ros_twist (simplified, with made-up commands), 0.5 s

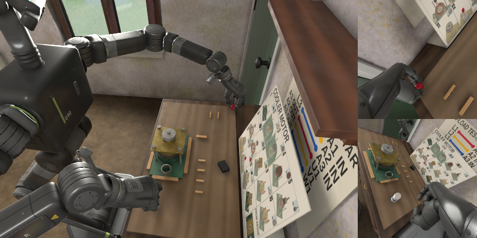R 395 -274 164, -1 0 -100, 81 58 -1, 9, tips 17 30 106, 18 65 108, 6 43 74, -10 40 66, -21 39 59. L 651 286 38, 0 0 -100, -94 34 0, 11, tips 15 -33 124, 24 -59 126, 6 -58 125, -10 -40 59, -21 -40 54. Base. Camera 546 -530 744, -13 70 -70, 99 15 -3

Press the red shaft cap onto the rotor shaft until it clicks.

right_twist: {linear: {x: 0.000, y: 0.000, z: 0.000}, angular: {x: 0.00, y: 0.00, z: 0.00}}
right_gripper: {position: 0.009}
right_thumb: {thumb_x: 0.000, thumb_y: 0.000, thumb_z: 0.000}
right_index: {index_x: 0.000, index_y: 0.000, index_z: 0.000}
right_middle: {middle_x: 0.000, middle_y: 0.000, middle_z: 0.000}
right_ring: {ring_x: 0.000, ring_y: 0.000, ring_z: 0.000}
right_little: {little_x: 0.000, little_y: 0.000, little_z: 0.000}
left_twist: {linear: {x: 0.000, y: 0.001, z: 0.015}, angular: {x: 0.00, y: 0.00, z: 0.00}}
left_gripper: {position: 0.000}
left_thumb: {thumb_x: 0.001, thumb_y: -0.004, thumb_z: -0.003}
left_index: {index_x: -0.001, index_y: 0.002, index_z: -0.002}
left_middle: {middle_x: 0.000, middle_y: 0.000, middle_z: 0.000}
left_ring: {ring_x: -0.001, ring_y: -0.003, ring_z: -0.004}
left_little: {little_x: -0.001, little_y: -0.001, little_z: -0.005}
cmd_vel: {linear: {x: 0.000, y: 0.000}, angular: {z: 0.000}}
